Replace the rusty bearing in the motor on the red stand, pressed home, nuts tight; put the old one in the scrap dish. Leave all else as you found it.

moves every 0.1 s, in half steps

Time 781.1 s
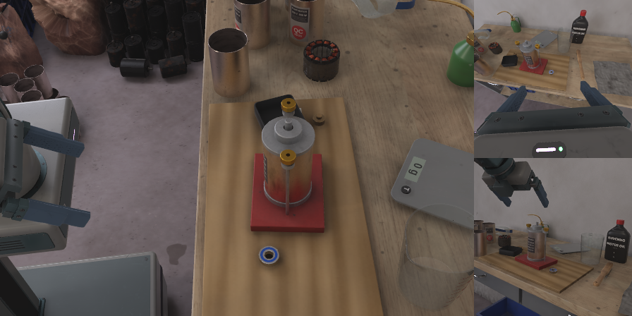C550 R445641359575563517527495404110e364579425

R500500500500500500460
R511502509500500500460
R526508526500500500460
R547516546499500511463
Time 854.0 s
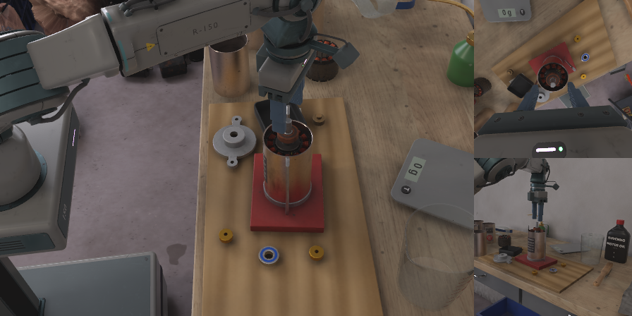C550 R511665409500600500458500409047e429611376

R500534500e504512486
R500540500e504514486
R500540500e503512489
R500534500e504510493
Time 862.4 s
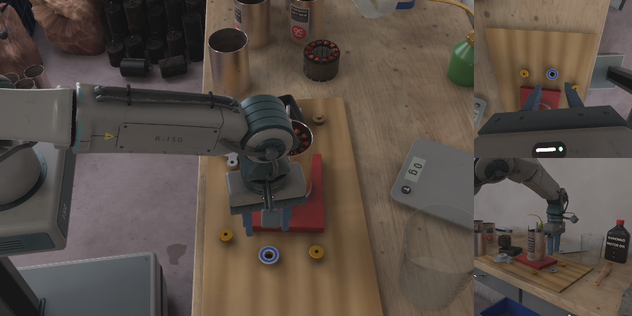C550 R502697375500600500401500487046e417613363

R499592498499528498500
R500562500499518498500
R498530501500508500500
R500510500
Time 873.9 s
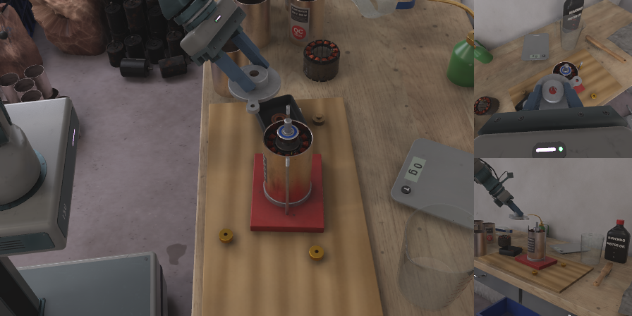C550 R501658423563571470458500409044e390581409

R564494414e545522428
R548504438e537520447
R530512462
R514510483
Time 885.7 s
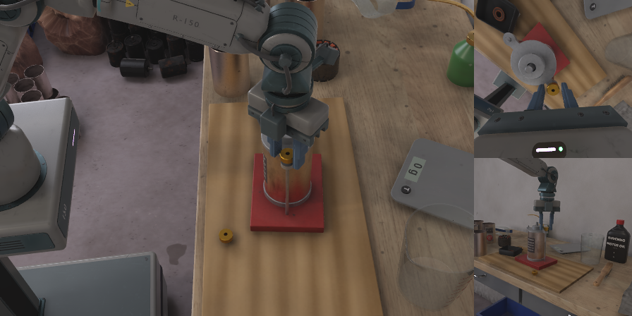C550 R510674394500600500581500442032e425596405

R499498498500398500500
R500498500500382500500
R500500500500380500500
R500500500500380500500e497506470
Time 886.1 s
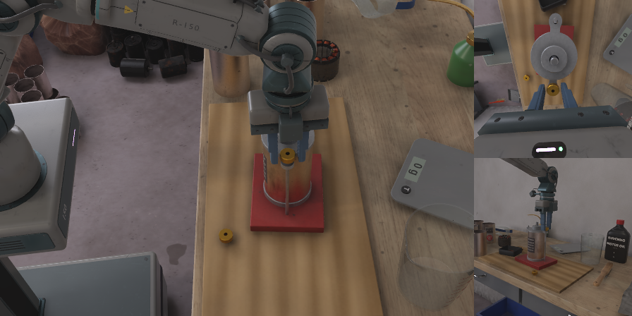C550 R510673394500600500598500519032e424596400

R500500500501378502500
R499500498500378500500
R500500500500380500500
R498500501500380500500
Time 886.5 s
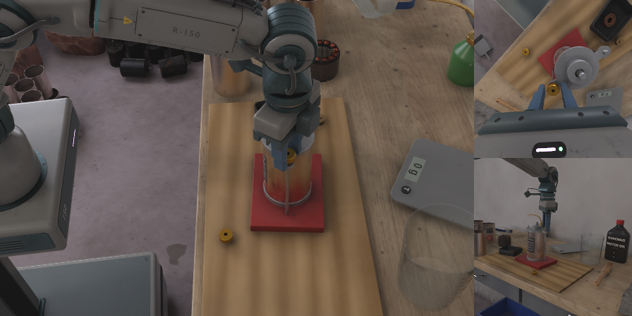C550 R510673394500600500547500588032e424598394

R500500500500378500500e499510469
R500500500500378500500
R500500500500380500500
R501500502500380500500
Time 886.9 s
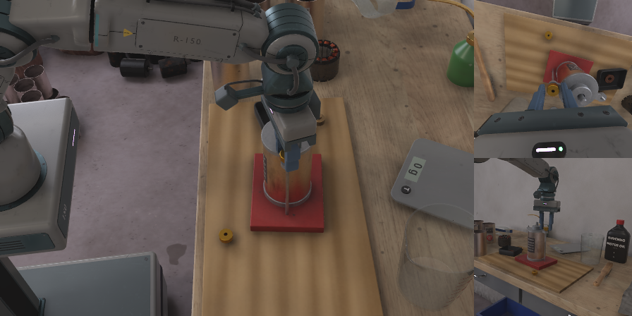C550 R510673394500600500460500592032e423600388

R500500500498380501500e500516466
R499500498498380501500
R500500500500378500500
R501500502500378500500
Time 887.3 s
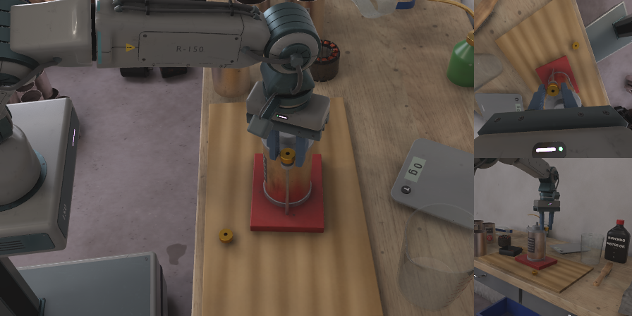C550 R510673394500600500403500526032e424603382

R500500500500380500500e504524465
R500500500500380500500
R499500498500378500500
R498500501500378500500
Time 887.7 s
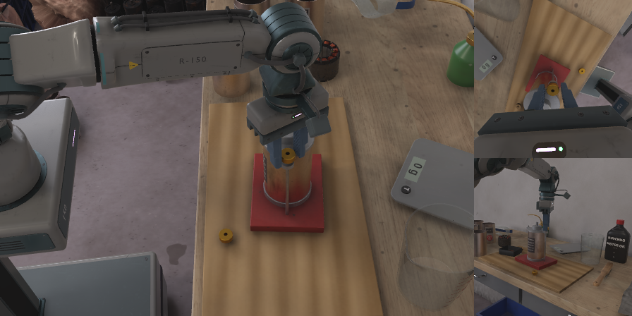C550 R510673394500600500420500441032e424608375

R498500501500388500500e507528469
R500502500500430500500
R502500499500474500500
R501500502
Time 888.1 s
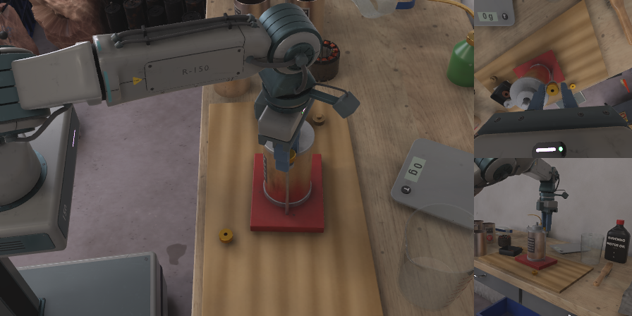C550 R510673394500600500462500408032e425612370

hold
hold
hold
R500498500500512500487
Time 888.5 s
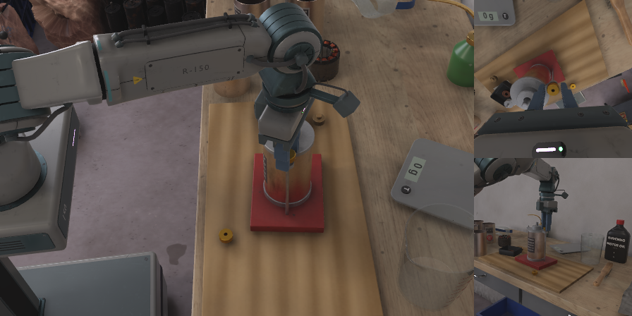C550 R510673394500600500462500408032e425612370

R500500500500530500500
R500500500500566500500
R500500500500600500500
R500500500500618500500
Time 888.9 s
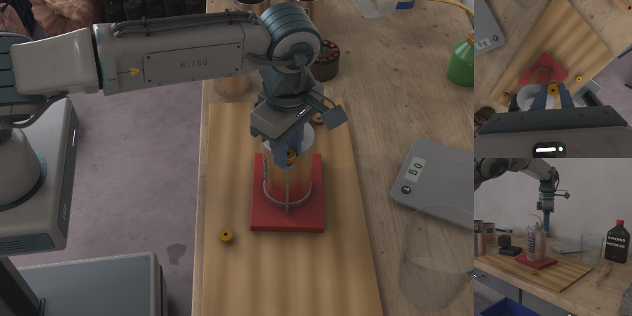C550 R510673394500600500425500434024e424609374

R500500500500620500493e496478528
R500500500500620500500
R500500500500622500500
R500500500500622500500
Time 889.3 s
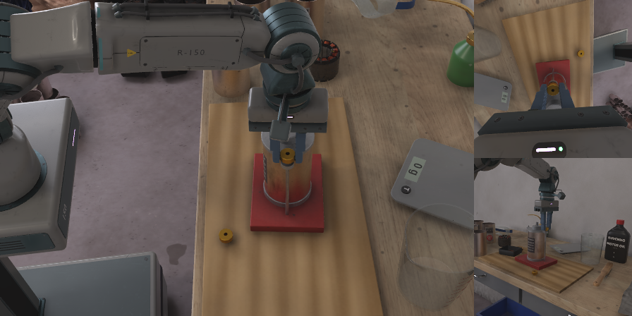C550 R510673394500600500402500518024e424604381

R500500500500620500500e498484528
R499500498500620500500
R498500499500622500500
R498500501500622500500
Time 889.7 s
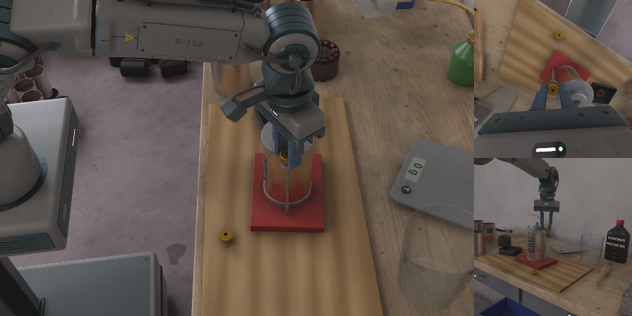C550 R511673394500600500452500588024e423600388

R498498501500622500500
R498498501500620500500e501492525
R498498501500620500500
R498498501500622500500
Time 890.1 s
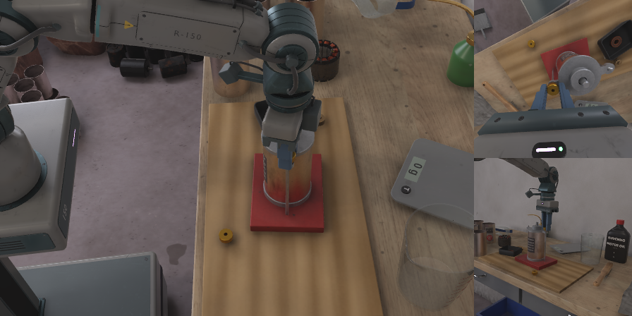C550 R511673394500600500539500592024e424598394

R498498501500622500500
R498498501500620500500
R498498501500620500500e502494520
R500498500500622500500
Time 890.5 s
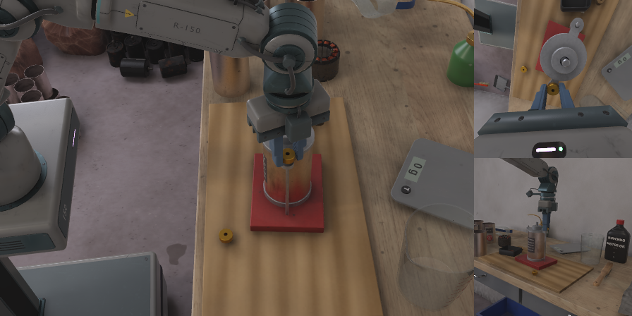C550 R510674394500600500596500527024e424597399

R500498500500622500500
R500498500499620498500
R500498500499612498500
R500498500500572500500
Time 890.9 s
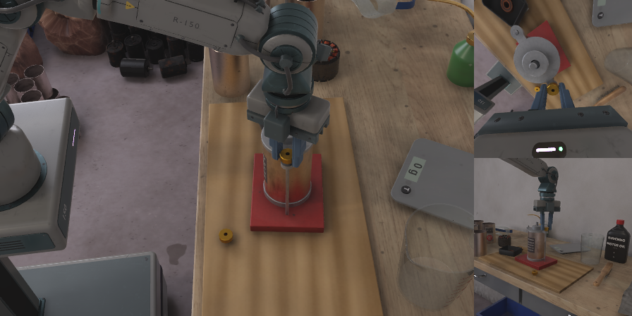C550 R510674394500600500582500443024e425596405

hold
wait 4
R500496500
hold
hold
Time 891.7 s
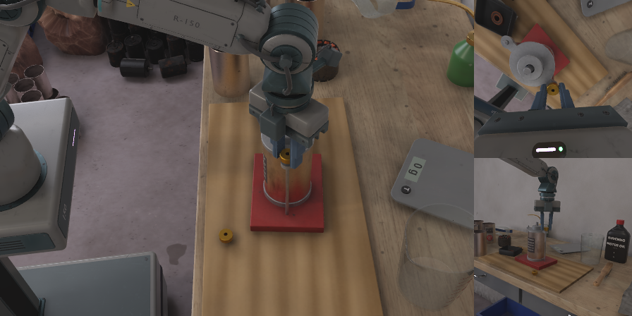C550 R510674394500600500575500434024e425596405

R500496500500490500510
R500496500500472500507
R500498500500434500500e496502480
R500502500500398500500
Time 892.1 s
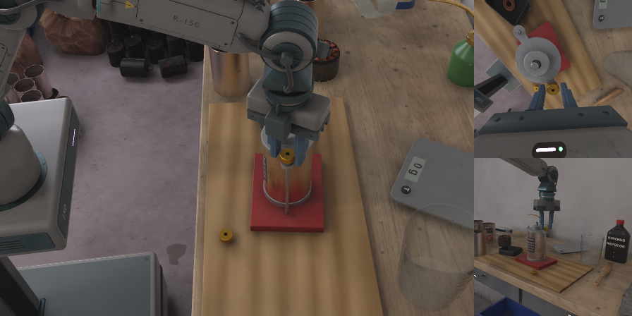C550 R511673394500600500593500464031e425596404

R499502498500382500500
R500502500500380500500
R500500500500380500500
R498500501500378500500e498506471
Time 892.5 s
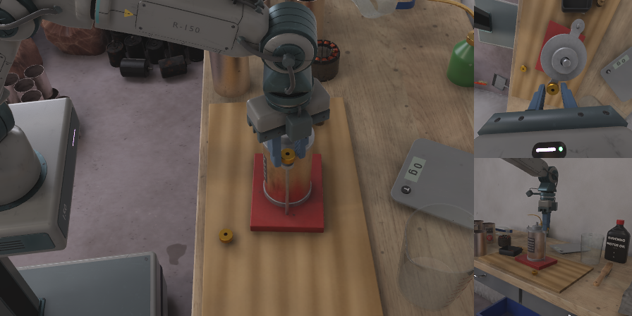C550 R510673394500600500587500550031e424597399

R498500501500378500500
R500500500500380500500
R500500500500380500500
R500500500498378501500e499510469
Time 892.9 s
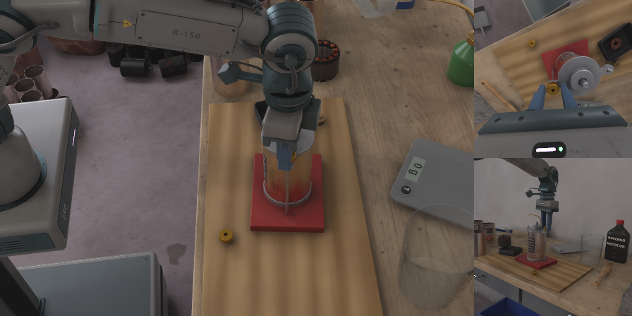C550 R510673394500600500515500599031e423598393

R500500500498378501500
R500500500500380500500
R500500500500380500500
R500500500500380500500
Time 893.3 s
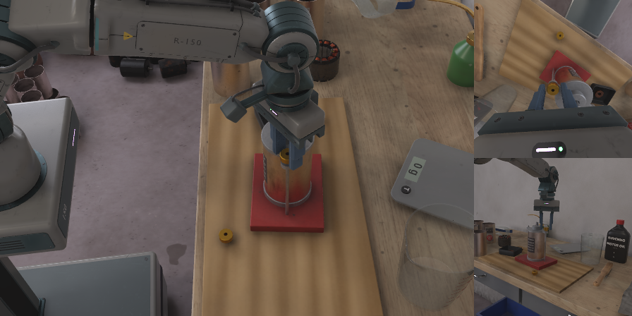C550 R510673394501600500432500573031e423600387

R500502500501378502500e502520466
R500500500501378502500
R500500500500380500500
R500500500500380500500e502522466
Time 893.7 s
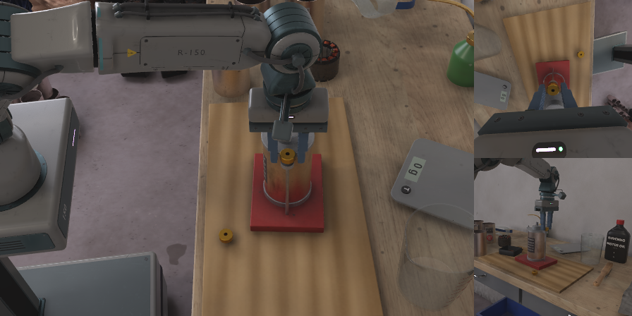C550 R510673394500600500400500493031e424604380

R498500501500380500500
R500502500500380500500
R501500502500378500500e505526467
R501500502500386500500
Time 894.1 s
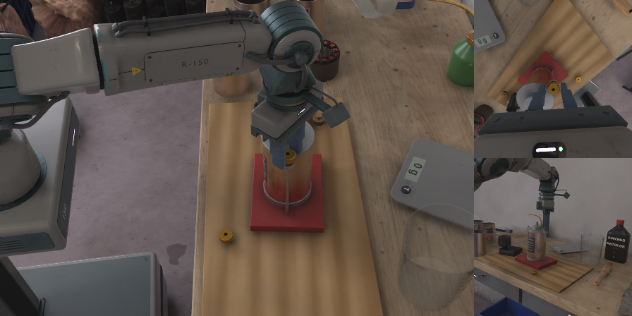C550 R510673394500600500443500418031e425610373

R499500498500430500500
R498500501500474500500
hold
hold
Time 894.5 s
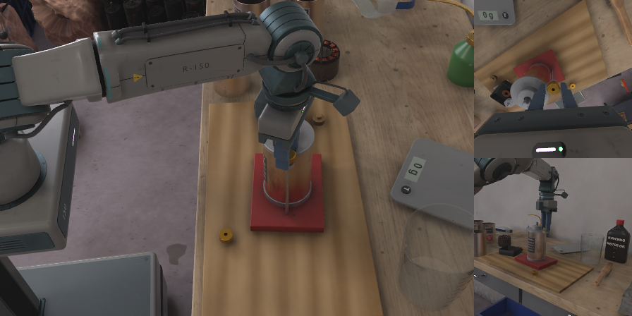C550 R510673394500600500462500408031e425611371

hold
hold
R500500500
R500502500
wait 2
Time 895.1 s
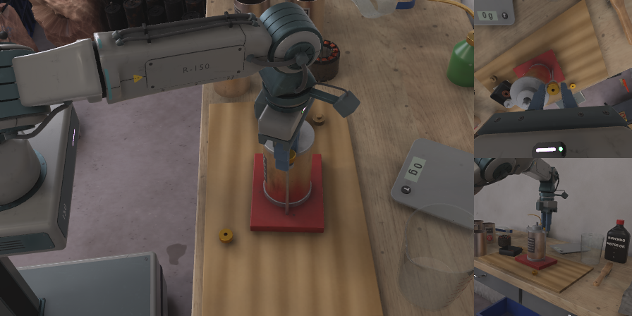C550 R510673394500600500461500408031e425611371

hold
R500500500500512500488
R500500500500530500500
R500500500500566500500
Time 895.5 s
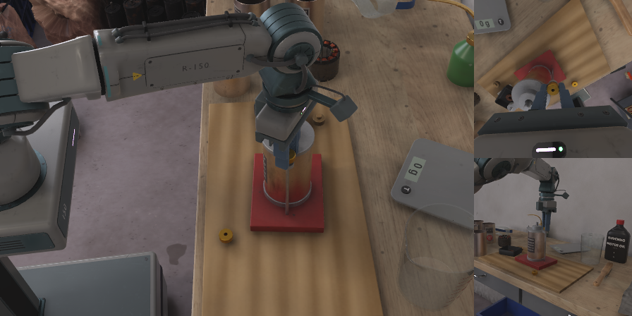C550 R510673394500600500447500415024e425611372

R500500500500600500500e496482522
R500500500500616500493
R500498500500620500504
R499498498500622500500
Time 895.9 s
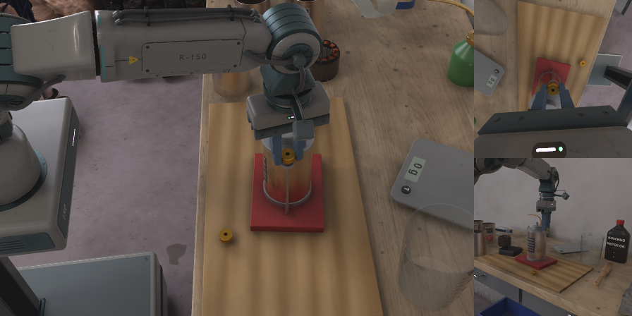C550 R510674394500600500401500484023e424606377

R499498498500622500500
R499498498498622501500e498482530
R499498498498620501500
R498498499500620500500
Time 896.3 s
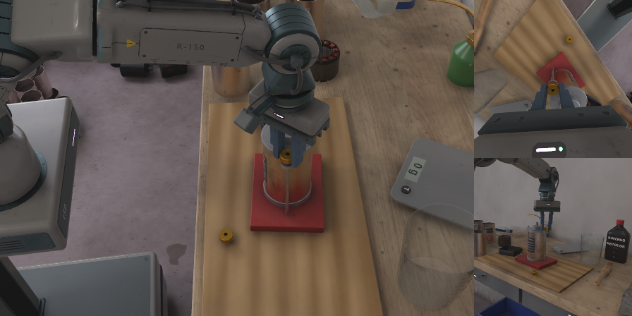C550 R511674394500600500426500567023e424602384

R498498499500622500500
R498498499500622500500e500488529
R498498499498620501500
R498498501500620500500
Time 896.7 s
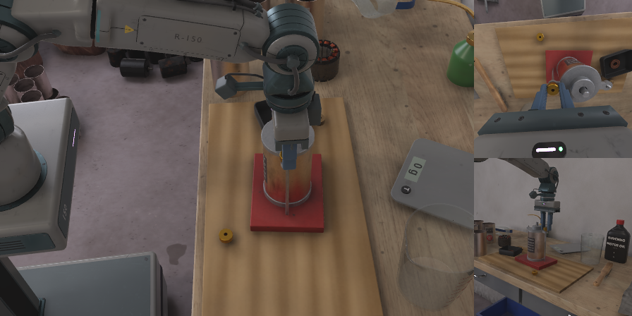C550 R511674394500600500506500600023e424599391

R498498501500622500500
R498498501500622500500e501492525
R498498501500620500500
R498498501500620500500
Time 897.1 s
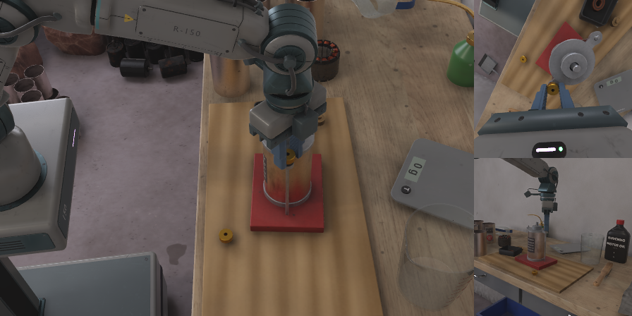C550 R511674394500600500582500557023e424597397

R498498501500620500500
R499498502500622500500
R499498502500622500500e502496520
R501498502500620500500
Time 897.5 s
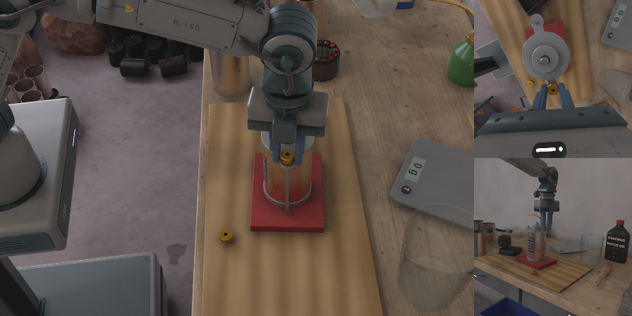C550 R510674394500600500596500471023e425596402

R501498502500612500500
R501498502500572500500
hold
hold
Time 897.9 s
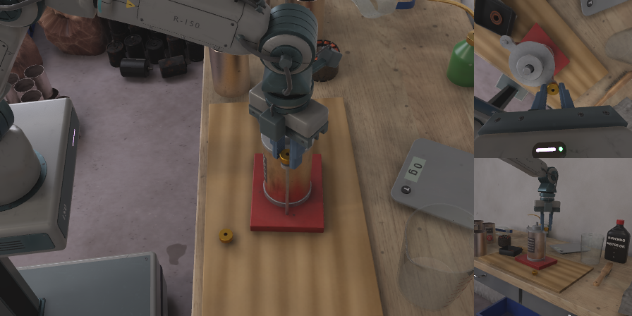C550 R510674394500600500575500434023e425596405

hold
R501498502500488500510
R501498502500470500508
R500498500500432500500
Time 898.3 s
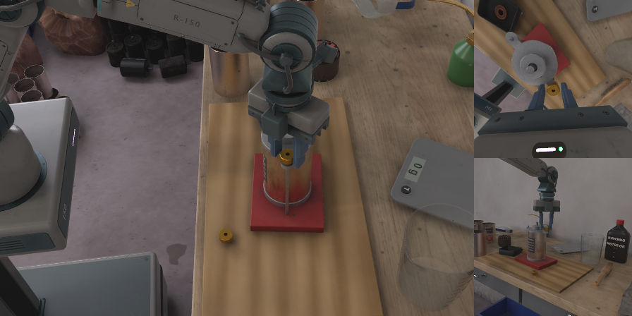C550 R510673395500600500585500447031e425596405

R499500498500398500500
R499500498500382500500e495504470
R500500500500380500500
R500502500501380502500
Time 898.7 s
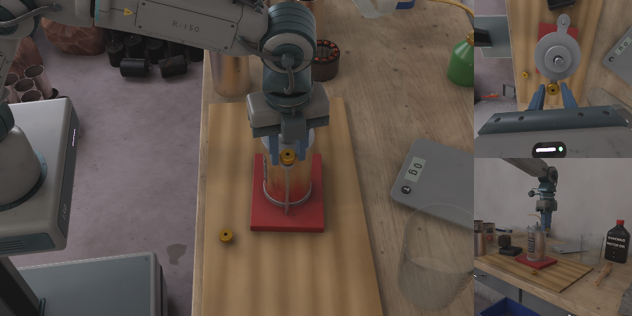C550 R510673394500600500596500530031e424596400

R500500500501380502500
R500500500500378500500
R499500498500378500500e495506470
R500500500500380500500
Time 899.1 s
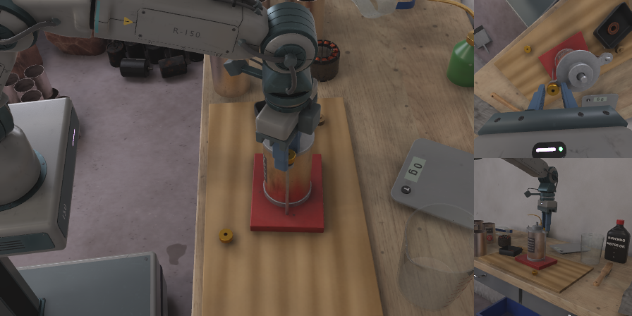C550 R510673394500600500536500593031e424598394

R500500500500380500500
R498500501500378500500
R498500501500378500500e500514466
R500500500500380500500
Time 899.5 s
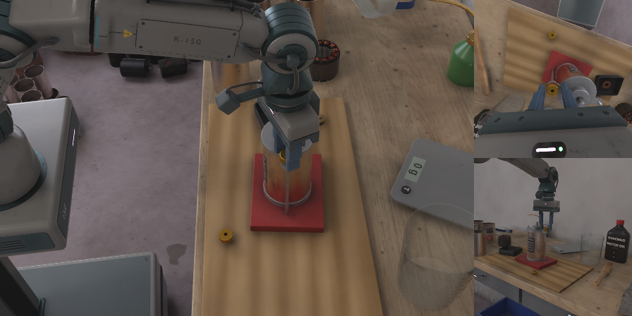C550 R510673394500600500450500587031e423600388

R502500499500380500500
R500500500500380500500
R500500500500378500500e502520466
R500502500500378500500
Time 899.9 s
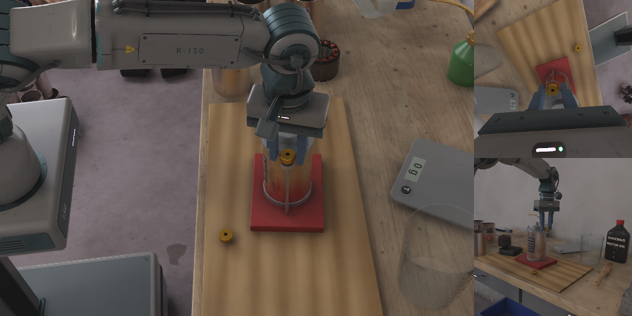C550 R510673394500600500401500515031e424603382

R500502500500380500500
R501500502500380500500e503522468
R498500501500380500500
R499500498500380500500
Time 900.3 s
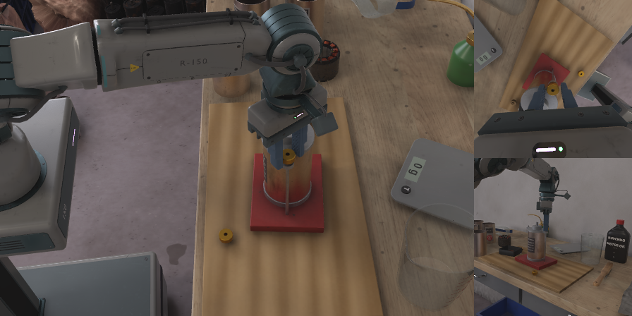C550 R510674394500600500426500432031e424608375

R500500500500386500500e506528471
R501500502500428500500
R500500500500474500500
hold
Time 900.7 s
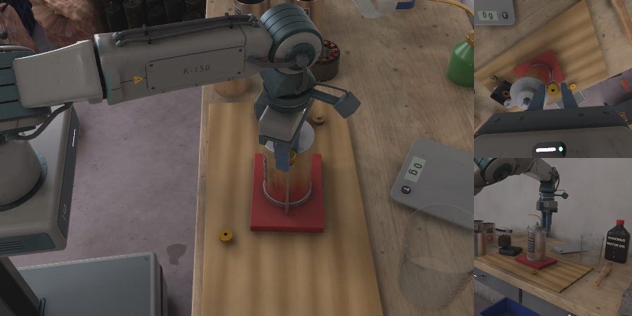C550 R510673394500600500462500408031e425612371

hold
R500500500500512500487
R500500500500530500500
R500500500500566500500
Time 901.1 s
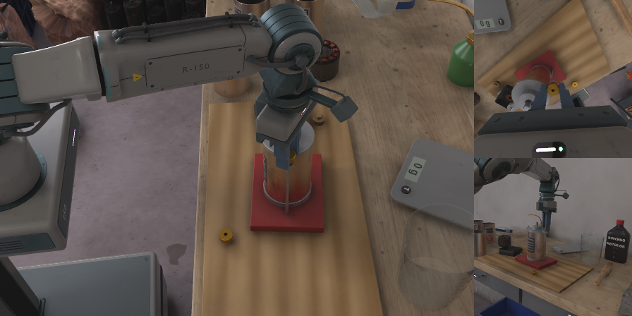C550 R510673394500600500447500415024e425611372

R500500500500600500500e497478524
R500500500500618500500
R500500500498622501493
R500500500498622501500e496478530
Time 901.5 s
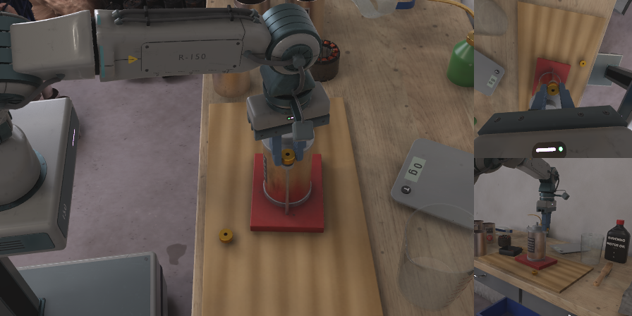C550 R510674394500600500401500485024e424606378

R500500500500620500500
R500500500500620500500
R500500500500622500500
R498500501500622500500
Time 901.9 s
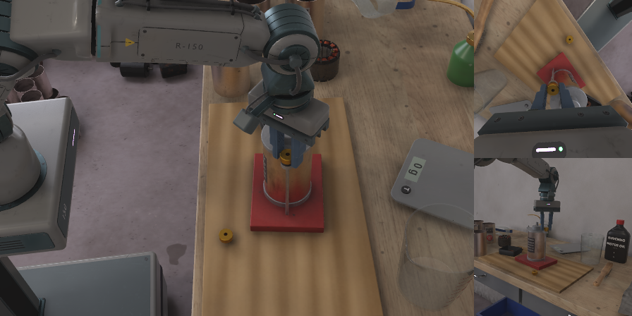C550 R510674394500600500426500568024e424602385

R498500501500620500500e500488527
R498500501500620500500
R498500501500622500500
R498500501500622500500
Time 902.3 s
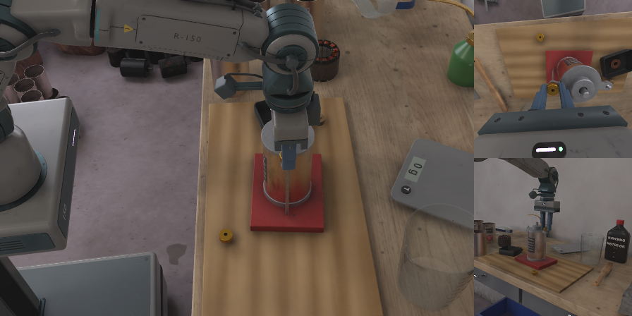C550 R510674394501600500507500600024e423599391

R498500501500620500500
R498500501500620500500e502494522
R498498501500622500500
R498498501500622500500
